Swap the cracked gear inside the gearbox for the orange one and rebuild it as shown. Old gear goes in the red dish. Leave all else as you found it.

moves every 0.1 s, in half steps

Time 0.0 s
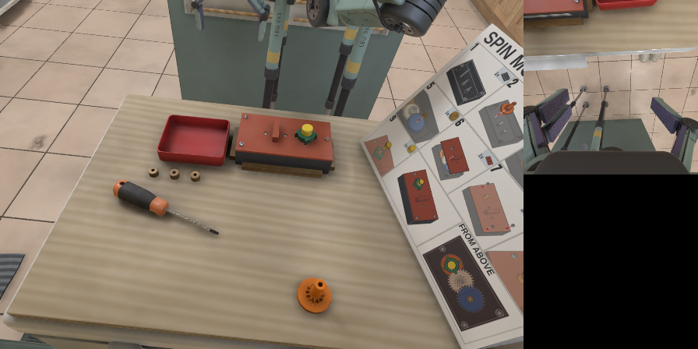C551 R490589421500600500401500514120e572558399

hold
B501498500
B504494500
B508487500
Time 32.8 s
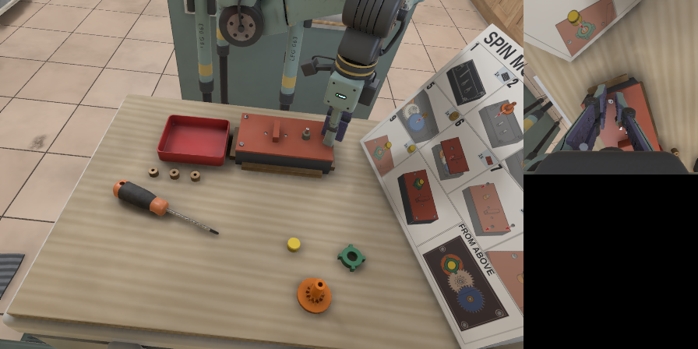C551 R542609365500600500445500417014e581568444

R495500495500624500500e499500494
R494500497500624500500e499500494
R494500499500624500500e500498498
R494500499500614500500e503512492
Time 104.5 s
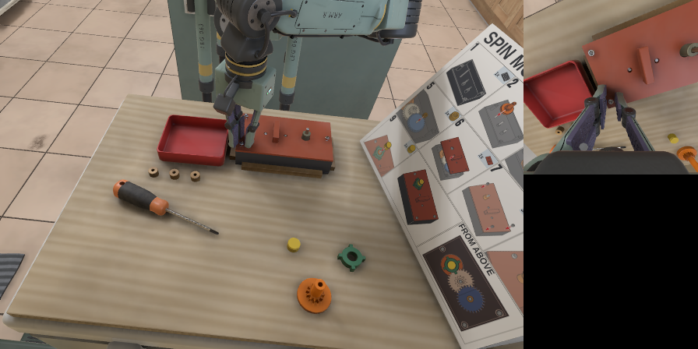C551 R499609361500600500586500449014e571569412

R505500495500622500500e500500500
R503500494500624500500e500498500
R503500494500624500500e498492502
R501500494498620500500e499490504
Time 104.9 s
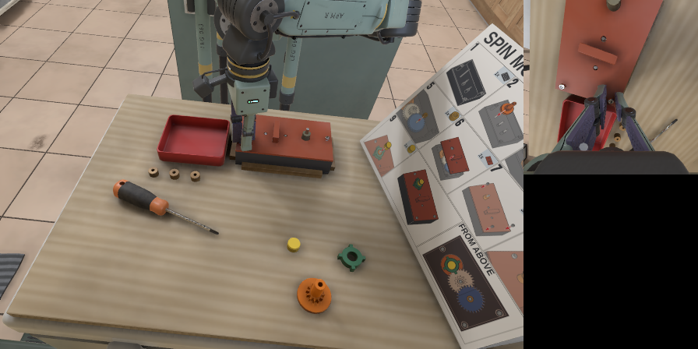C551 R500609360500600500514500401014e571569412

R499500494498622500500e498498498
R499500494500624500500e497498496
R497500494500624500500e497506492
R495500495500624500500e497500494
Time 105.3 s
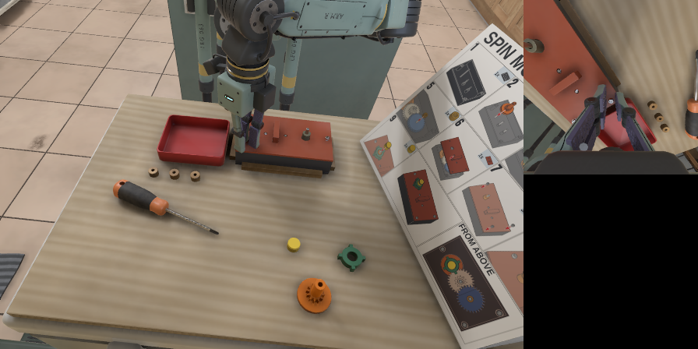C551 R500608359500600500439500421014e570569411

R496502497500622500500e496492499
R496500499500622500500e497498496
R494500499500624500500e497498496
R494500499500624500500e496510488
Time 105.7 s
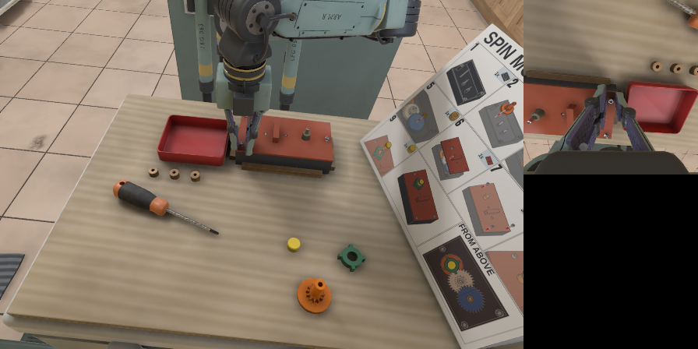C551 R498609358500600500400500510014e569568410

R494500501500614500500
R496500501500572500500
R498502500500528500500
hold
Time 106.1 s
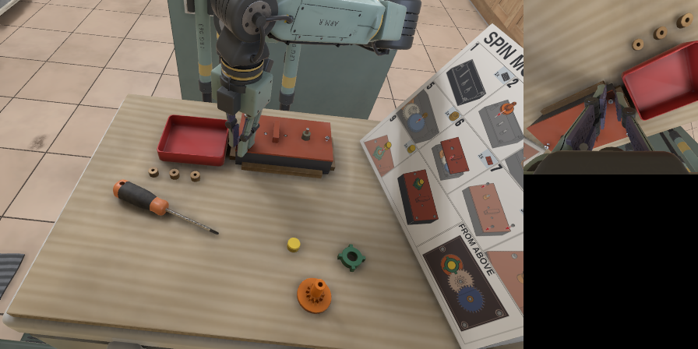C551 R498609358500600500414500551014e569573407

hold
R500500500500498500486
hold
R500500500500500500500
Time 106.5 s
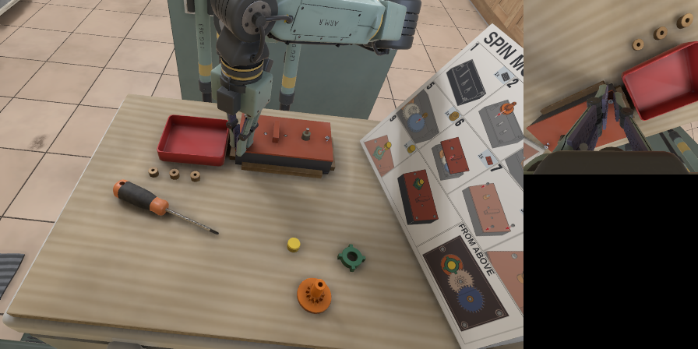C551 R498609358500600500414500551009e569573407

hold
hold
hold
R500500500500492500500
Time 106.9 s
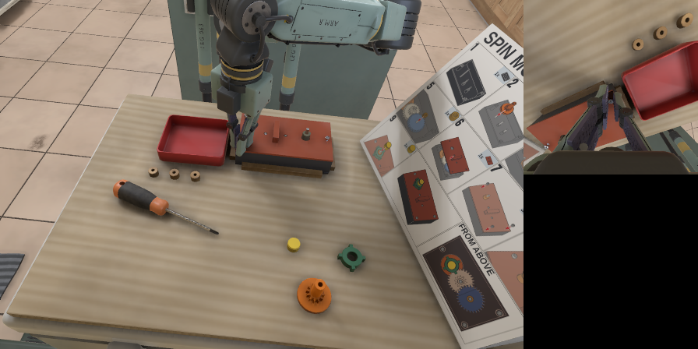C551 R498609358500600500414500551008e569573407

R502500500500450500500
R506500499500404500500e500454526
R506500499500384500500
R506500501500378500500
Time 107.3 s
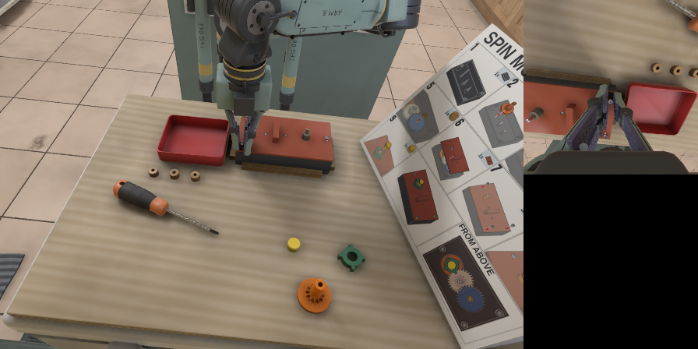C551 R499609358500600500401500485008e569565412

R506500503500378500500e495464523
R506500503500376500500e496474519
R505500505502378500500e501492508
R505500505502378500500e502504502
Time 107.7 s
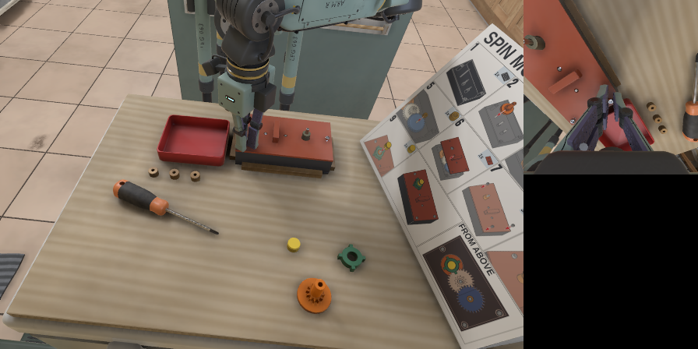C551 R500609359500600500451500413008e569560416

R503500506500380500500e501496506
R501500506500378500500e501496506
R499500506500378500500e499488508
R499500506500376500500e499492506
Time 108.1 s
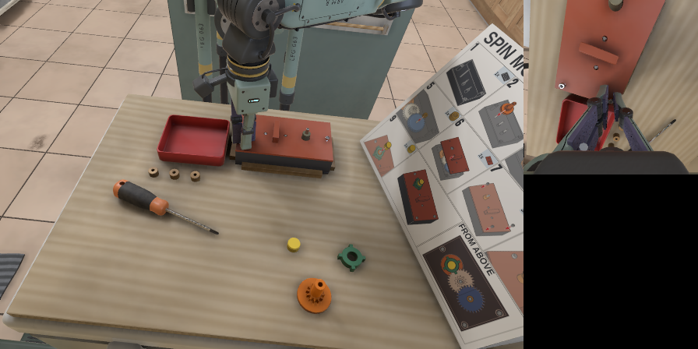C551 R500609360500600500537500407008e569559417

R497500506500376500500e500500500
R497500504500376500500e500500500
R495500505500376500500e498496500
R494500503500378500500e499502496
